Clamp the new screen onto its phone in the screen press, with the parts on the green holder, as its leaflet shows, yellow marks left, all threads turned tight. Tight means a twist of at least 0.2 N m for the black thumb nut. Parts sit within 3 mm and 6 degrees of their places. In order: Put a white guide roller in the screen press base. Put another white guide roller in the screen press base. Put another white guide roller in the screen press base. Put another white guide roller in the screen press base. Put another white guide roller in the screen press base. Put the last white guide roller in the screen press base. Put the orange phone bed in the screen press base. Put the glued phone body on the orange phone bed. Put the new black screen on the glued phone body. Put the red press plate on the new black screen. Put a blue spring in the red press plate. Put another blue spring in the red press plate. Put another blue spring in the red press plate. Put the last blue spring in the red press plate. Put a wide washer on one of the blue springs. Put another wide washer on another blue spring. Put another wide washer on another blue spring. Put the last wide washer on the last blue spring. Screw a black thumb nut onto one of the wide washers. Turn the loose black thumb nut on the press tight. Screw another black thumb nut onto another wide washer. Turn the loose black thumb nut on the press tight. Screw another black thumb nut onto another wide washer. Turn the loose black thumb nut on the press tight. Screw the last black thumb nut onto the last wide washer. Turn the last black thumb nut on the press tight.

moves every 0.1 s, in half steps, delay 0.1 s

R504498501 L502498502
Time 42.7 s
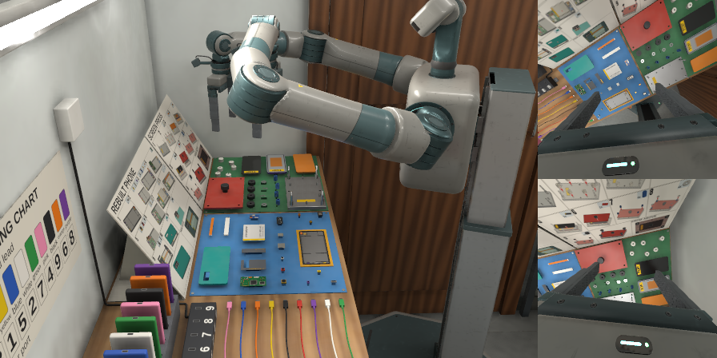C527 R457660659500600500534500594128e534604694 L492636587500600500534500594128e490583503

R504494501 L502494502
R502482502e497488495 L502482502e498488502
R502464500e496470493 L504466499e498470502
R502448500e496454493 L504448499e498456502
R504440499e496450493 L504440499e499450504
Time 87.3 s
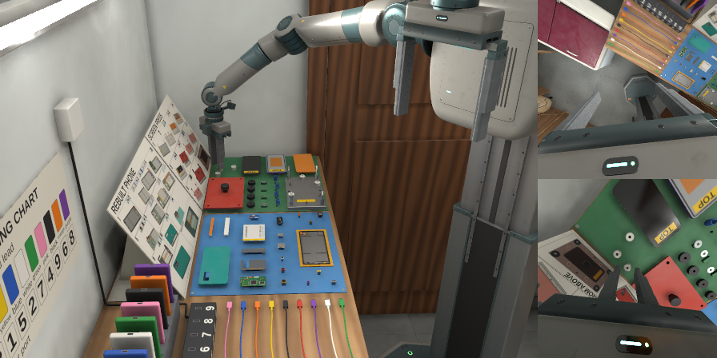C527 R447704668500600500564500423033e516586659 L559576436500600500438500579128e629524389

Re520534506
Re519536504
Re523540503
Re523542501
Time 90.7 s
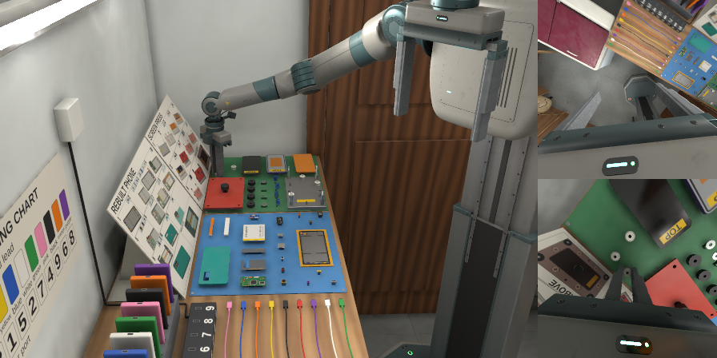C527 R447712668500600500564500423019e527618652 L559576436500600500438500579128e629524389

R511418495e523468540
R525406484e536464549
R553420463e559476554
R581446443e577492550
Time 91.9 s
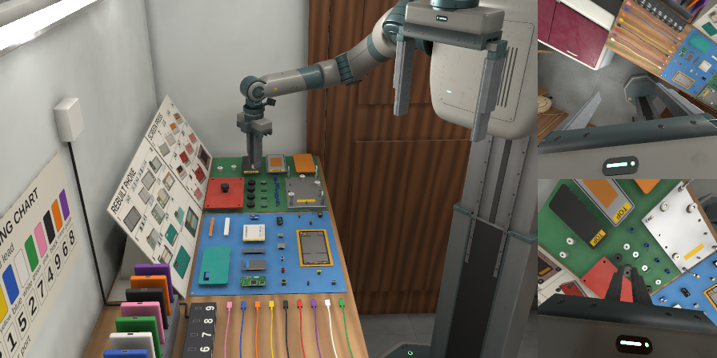C527 R484692640499600501564501423019e562617670 L559576436500600500438500579128e629524389

R607504422
R607506422e559528491
R605512423
R605516423
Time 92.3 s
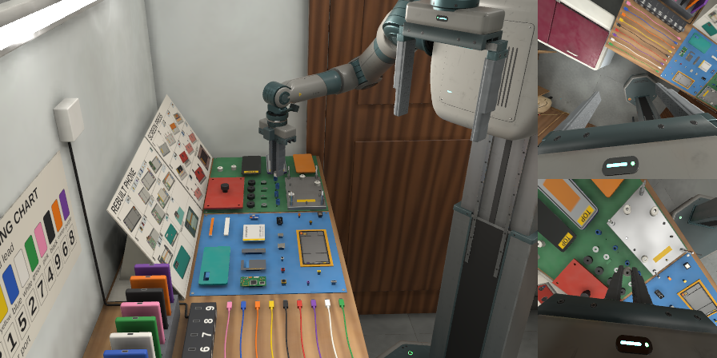C527 R503693626499600501564501423019e574620670 L559576436500600500438500579128e629524389

R599524428
R590532434
R570542449
R549546464
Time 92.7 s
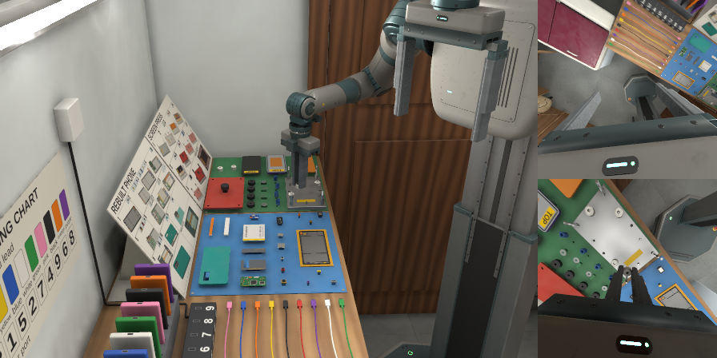C527 R519698613499600501564501423019e585625667 L559576436500600500438500579128e628524389

R527542482
R511532493
hold
hold
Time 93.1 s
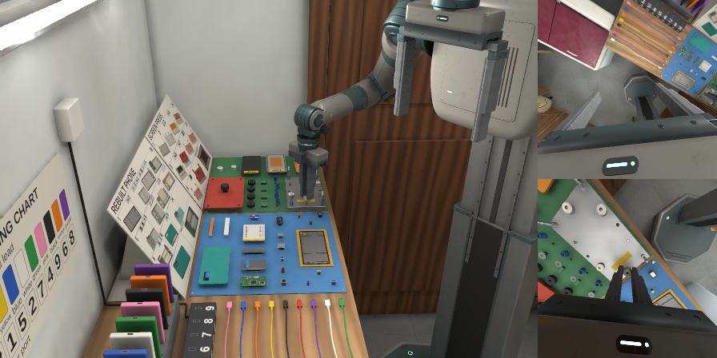C527 R524705610500600500564500423019e589629664 L559576436500600500438500579128e628524389

R502500502
hold
hold
R502502500
R502506500
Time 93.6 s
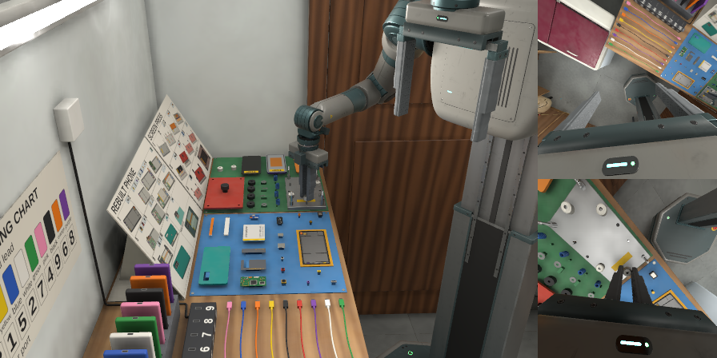C527 R524705610500600500564500423019e589630664 L559576436500600500438500579128e629524389

R502512500
R502514502
R502516502
R502516502
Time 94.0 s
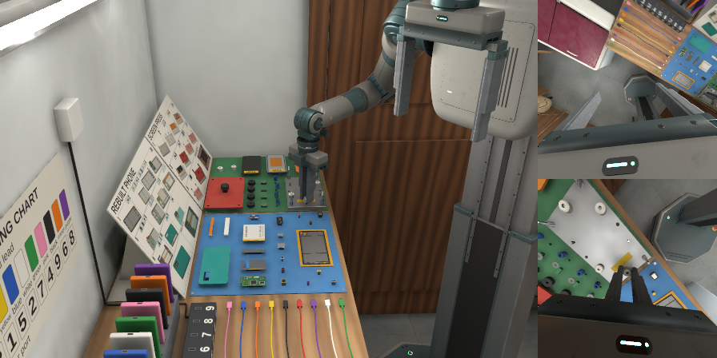C527 R524707610500600500564500423019e589630663 L559576436500600500438500579128e629524389

R502512500
hold
hold
R500500500500500500511
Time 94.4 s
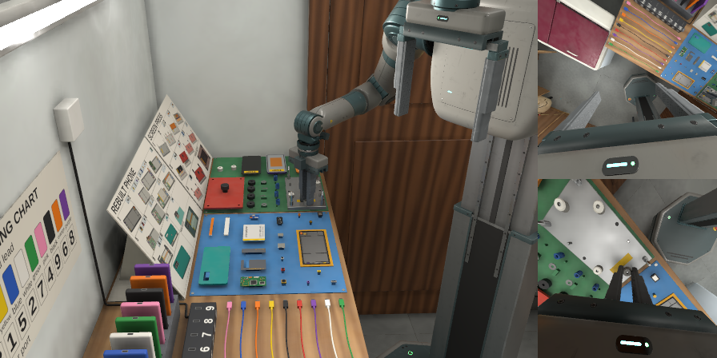C527 R524709610500600500564500423019e590631663 L559576436500600500438500579128e629524389

hold
hold
hold
R502494502
R504476501
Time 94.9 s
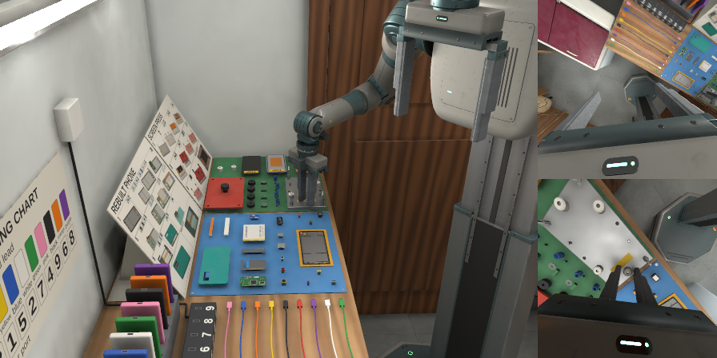C527 R523710610500600500564500423030e589631663 L559576436500600500438500579128e629524389

R499456504
R475444524500500500503e480478519
R448446549e465470524
R424456571e452464525
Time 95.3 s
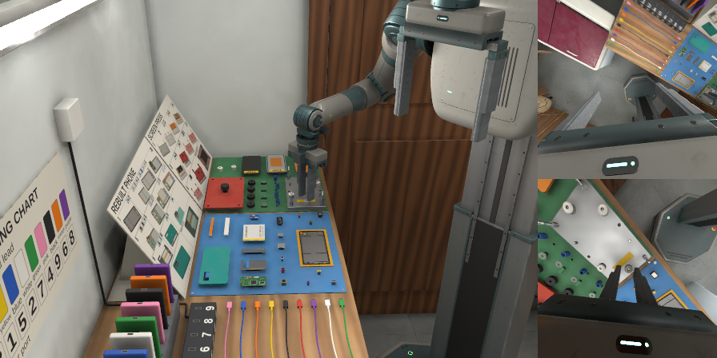C527 R522704611500600500564500423031e588629665 L559576436500600500438500579128e629524389

R413468579e448464524
R408476584e447468518
R408480584
R408482584
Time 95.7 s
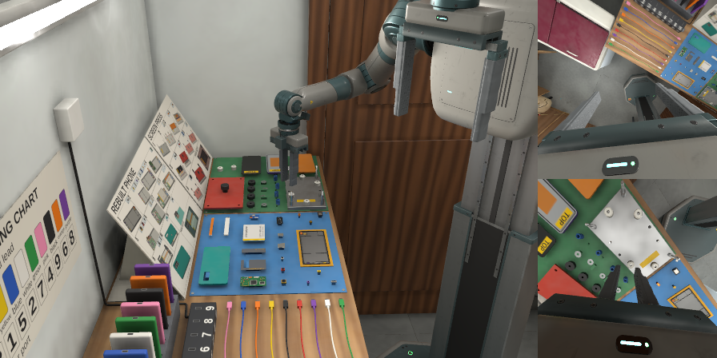C527 R508697625500600500564500423033e580622669 L559576436500600500438500579128e629524389

R408484584
R408486582
R406488583
R408492584
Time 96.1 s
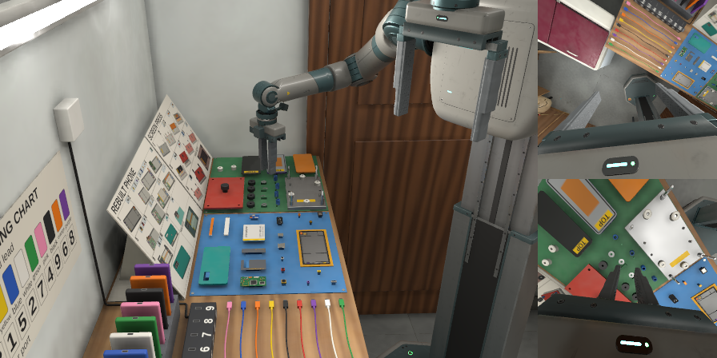C527 R491695640500600500564499423033e569617671 L559576436500600500438500579128e629524389

R408494584
R408496584e426482488
R408498584e422484483
R408502584e415484476
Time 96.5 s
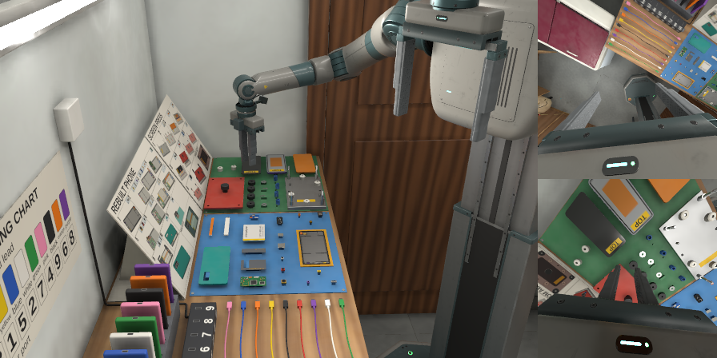C527 R474694655501600499564499423033e556613671 L559576436500600500438500579128e629524389

R410508582e409482469
R413518579e403484461
R422528571e399484453
R439536557e411490453
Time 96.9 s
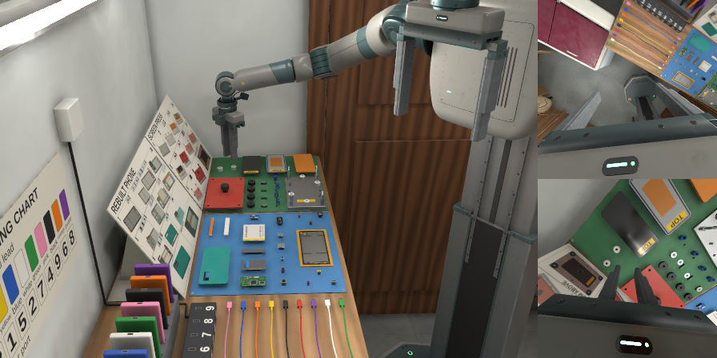C527 R457696670501600499564499423033e540610666 L559576436500600500438500579128e629524389

R460540540e432502452
R481536523
R496528509
R502516502
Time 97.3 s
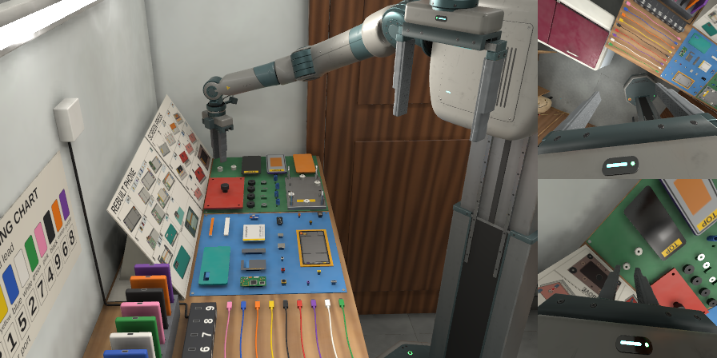C527 R448703679501600499564499423033e527609658 L559576436500600500438500579128e629524389

hold
hold
hold
hold
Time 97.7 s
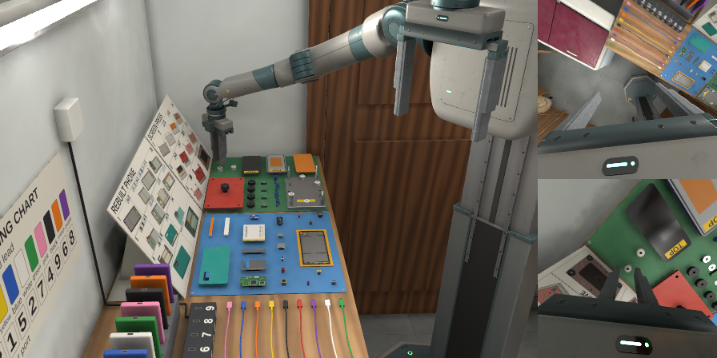C527 R448706679500600500564500423033e526610656 L559576436500600500438500579128e629524389

hold
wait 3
R505514497
R505530497
R505536497
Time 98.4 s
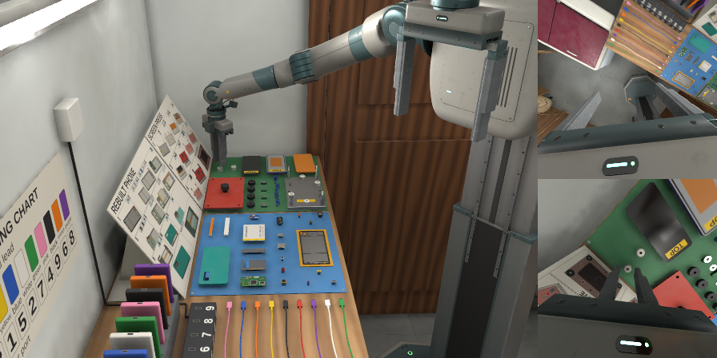C527 R448707679500600500564500423033e526611656 L559576436500600500438500579128e629524389

R503528497
R504514499
R504504499
hold
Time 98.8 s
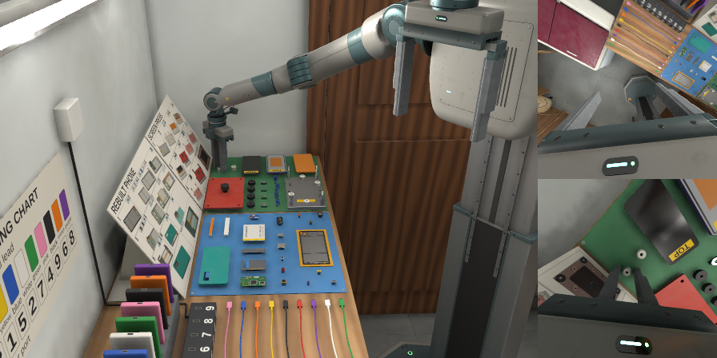C527 R449712679500600500564500423033e524614653 L559576436500600500438500579128e629524389

R504498499500500500468
hold
hold
hold
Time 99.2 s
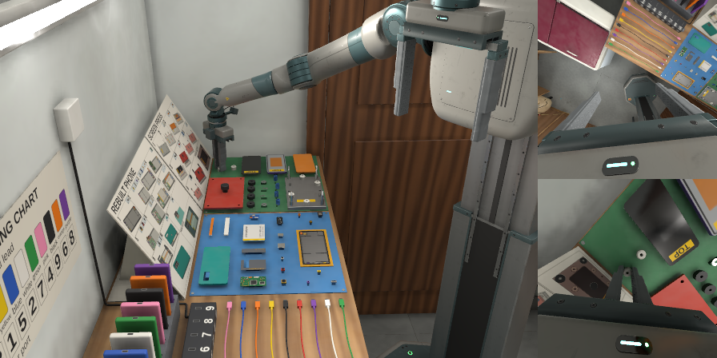C527 R449712679500600500564500423019e524614652 L559576436500600500438500579128e629524389

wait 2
R502474500
R504448499
R515420493e542476548
R531410483e560478556
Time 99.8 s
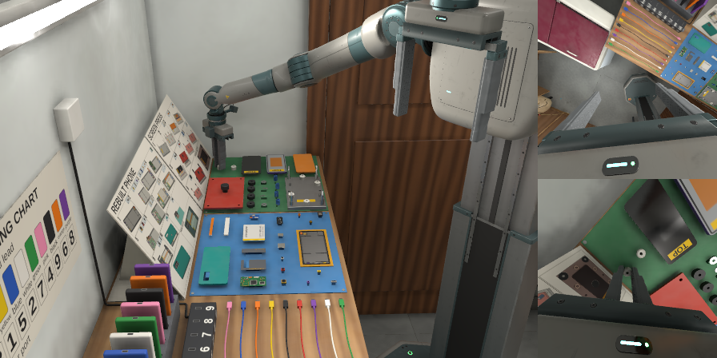C527 R448707679500600501564500423019e527611658 L559576436500600500438500579128e629524389

R561428463e587498556
R590454447e604510552
R610480434e615522544
R617490430e611522536
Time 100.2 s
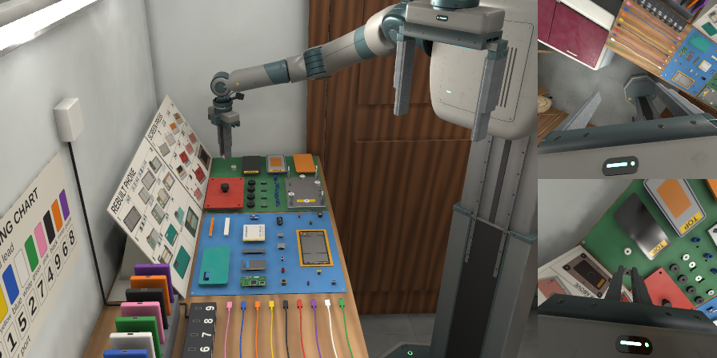C527 R457697673499600501564501423019e540610665 L559576436500600500438500579128e629524389

R617496428498500498500e607534521
R617500428e605538511
R617502428e599536504
R617504426
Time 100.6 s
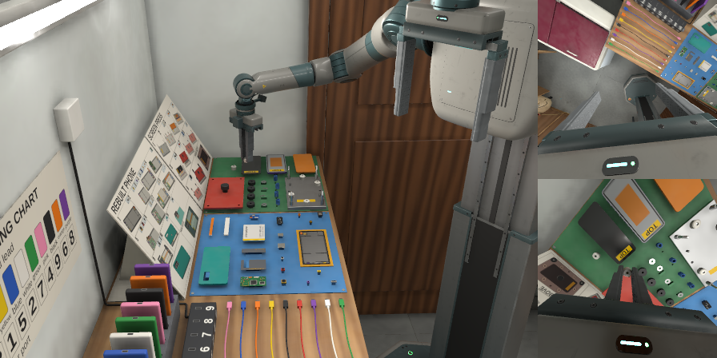C527 R477695660499600501564501424019e561616670 L559576436500600500438500579128e629524389

R617504426
R617506426
R617508426
R617508428e588520488
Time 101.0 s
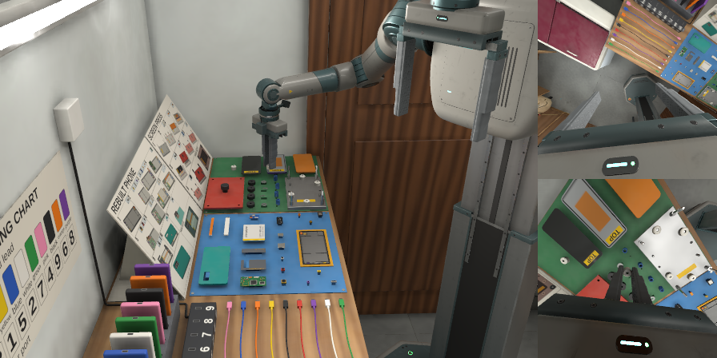C527 R497696647499600501564501424019e579619671 L559576436500600500438500579128e629524389

R617510428
R615512427
R611514430
R604516433
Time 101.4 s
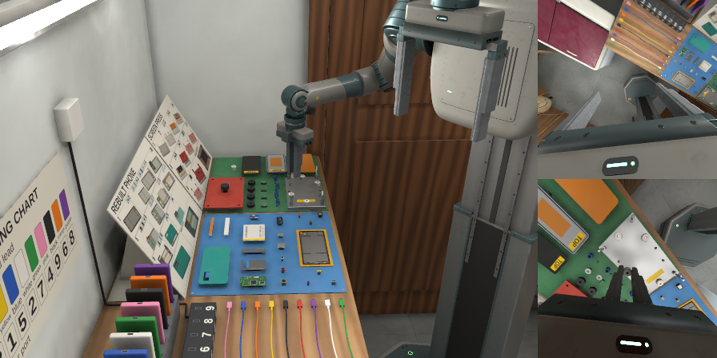C527 R517698634499600501564501423019e595622668 L559576436500600500438500579128e628524389

R588520445
R570522457
R543524474
R520524487
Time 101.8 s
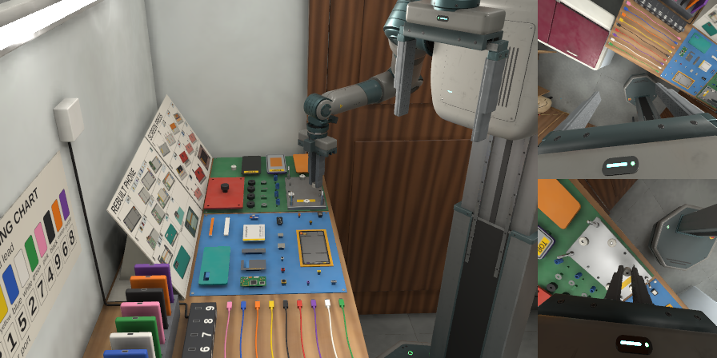C527 R533702623500600500564500423019e607625664 L559576436500600500438500579128e628524389

R505518497
hold
hold
hold
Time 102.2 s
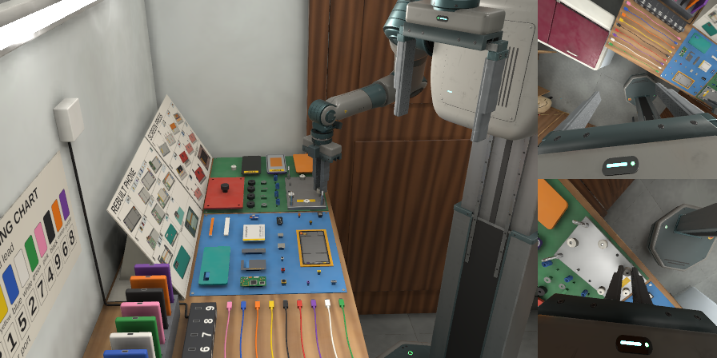C527 R535705621500600500564500423019e609626663 L559576436500600500438500579128e628524389

hold
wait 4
R501502504
R501506504
R501512504
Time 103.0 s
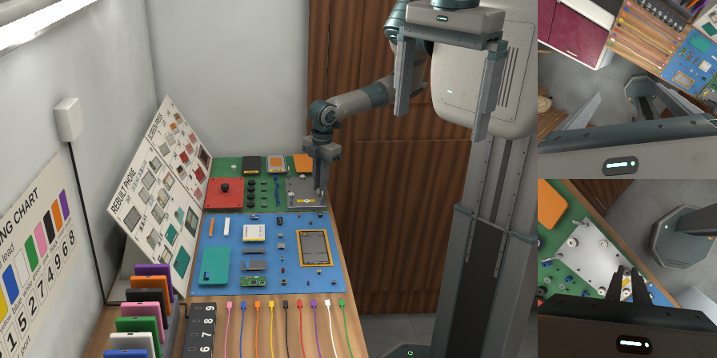C527 R535706622500600500564500423019e609626663 L559576436500600500438500579128e628524389

R500516502
R502516502
R500516502
R500510502
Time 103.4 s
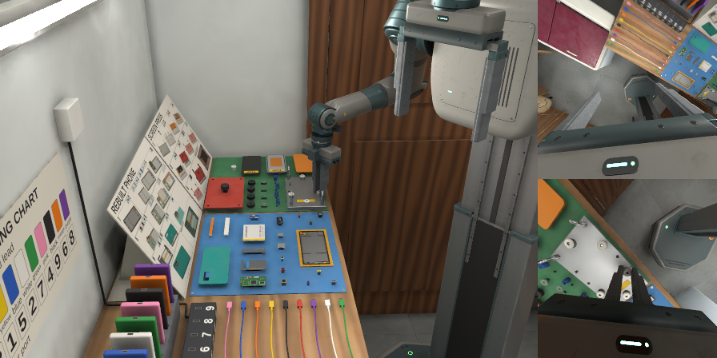C527 R535708622500600500564500424019e609627662 L559576436500600500438500579128e628524389

R500506502
hold
hold
R500500502500500500511
hold
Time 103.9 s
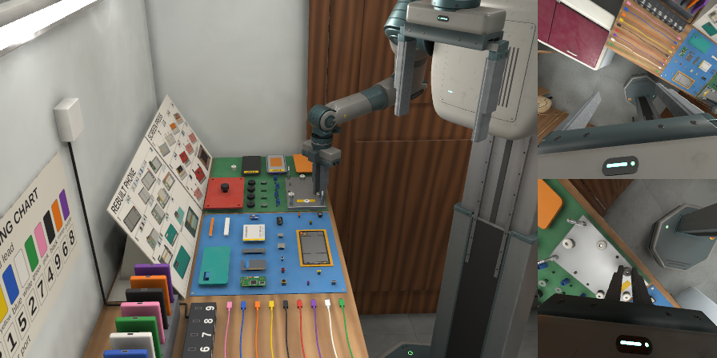C527 R535709622500600500564500424019e609627662 L559576436500600500438500579128e628524389

hold
hold
R504486501
R504464499500502502500e505494503
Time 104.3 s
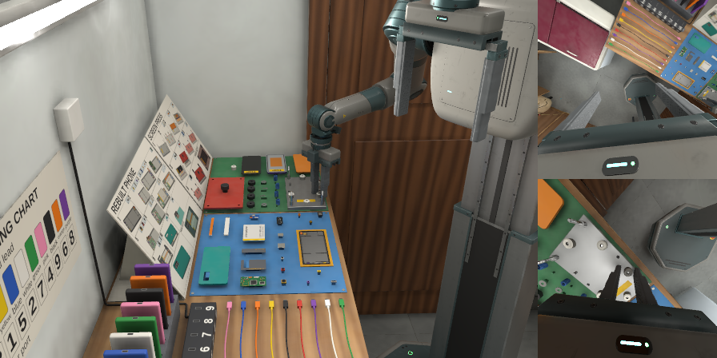C527 R535710622500600500564500424030e609627662 L559576436500600500438500579128e628524389

R487446513500504502503e491488512
R455442535500506500500e464482523
R425450560500506500500e439478530
R406462573500508500500e427480529
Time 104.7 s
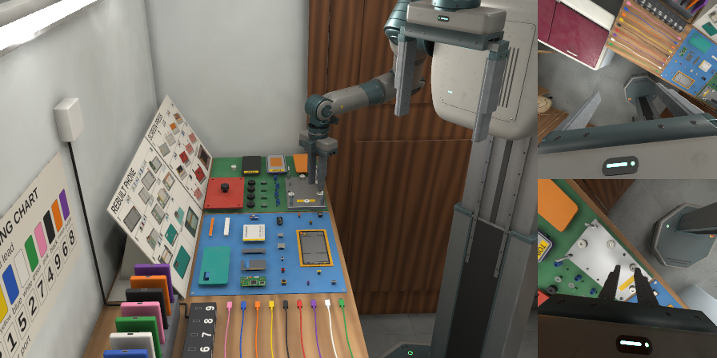C527 R531701626500600500562500422033e607625664 L560576436500600500438500579128e628524389

R399472578500508500500e423484524
R397478581500508500500
R397482581500506500500
R399484578500506502500
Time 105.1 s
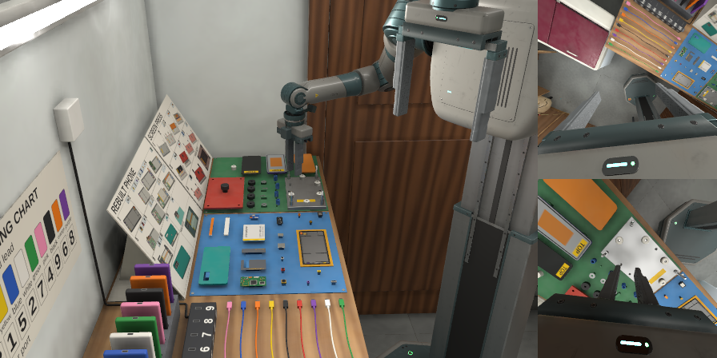C527 R510696642500600499558499419033e590621670 L559576436500600500438500579128e628524389

R399486578500508502500
R399488580502508502500
R397492581502508502500e412488500
R397494581502508502500e408488494
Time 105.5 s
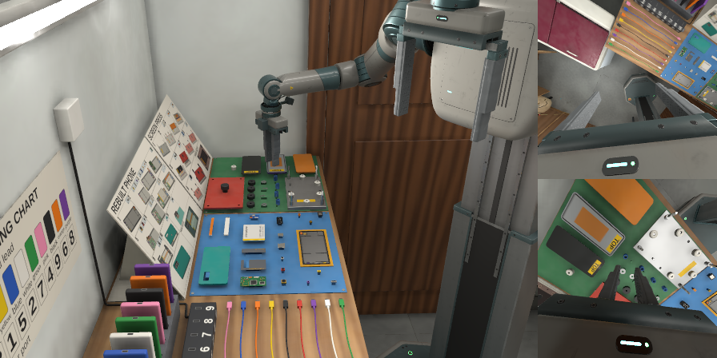C527 R494694655501600499555499416033e579619671 L559576436500600500438500579128e629524389

R397498579500508502500e406488491
R397504581502506502500e400484486
R401512578502506502500
R406520575502506502500
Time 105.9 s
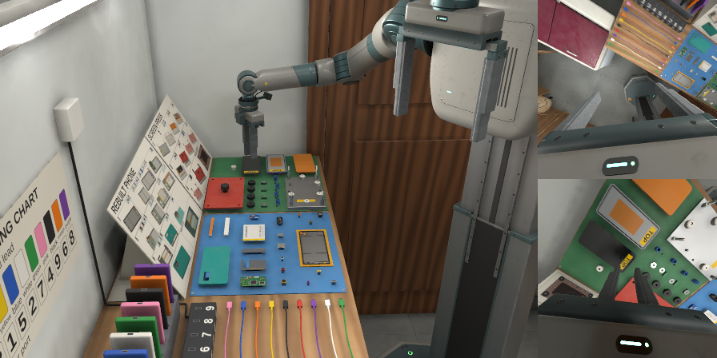C527 R475695669501600499551499414033e562616670 L559576436500600500438500579128e629524389

R422530563502506502500
R445542545503506503500
R467544528
R489536513
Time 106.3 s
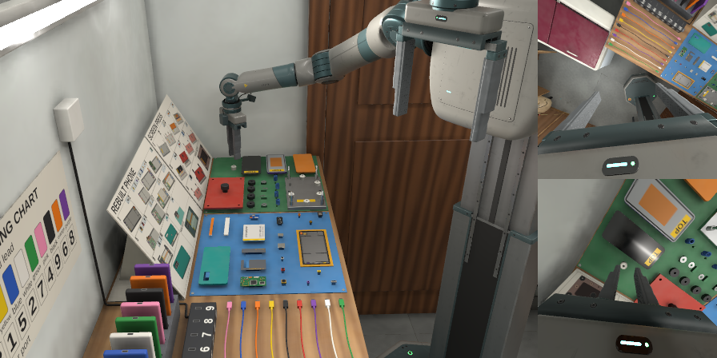C527 R462701680501600499548499412033e544614665 L559576436500600500438500579128e629524389

R499522504
R504512501
hold
hold
